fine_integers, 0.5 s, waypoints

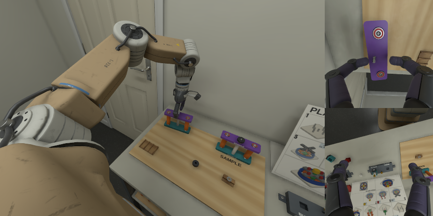R 337 -231 308, 0 0 -100, 0 100 0, 126, tips 0 -74 146, 0 74 147. L 474 377 117, -1 0 -100, -93 -38 1, 39, tips 0 28 130, 0 -27 131. Base. Head 48 39. Camera 82 65 549, 52 58 -63, 75 -67 0
33729,-23059,30815,-1,-31389,16,12610,0,-7440,14612,0,7364,14674,47390,37671,11726,26021,-17454,-90,3881,0,2847,13034,0,-2694,13066,0,0,0,8413,6732

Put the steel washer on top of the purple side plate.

33713,-23145,30791,1,-31401,2,12610,0,-7436,14613,0,7361,14675,45864,26962,13726,24757,-19245,-45,1942,0,1826,12715,0,-1347,12612,-16,38,4,8344,6737
